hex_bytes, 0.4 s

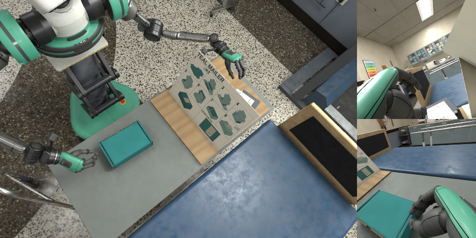R -253 1006 227, 50 71 50, 71 1 -71, 6, tips 15 36 124, 24 57 126, 6 57 125, -10 40 66, -22 39 59. L 410 958 636, 39 61 -69, -49 77 40, 35, tips 15 -22 124, 23 -72 126, 6 -72 125, -10 -40 66, -22 -39 60. Base. Camera 1141, 11 92 37, 99 -12 0

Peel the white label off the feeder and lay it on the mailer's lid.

800800800800800800EF98008008008008008008008008008008008008008008008A5AC8AE4800800800A2F800800800800800800800800800800800800800800800800800800
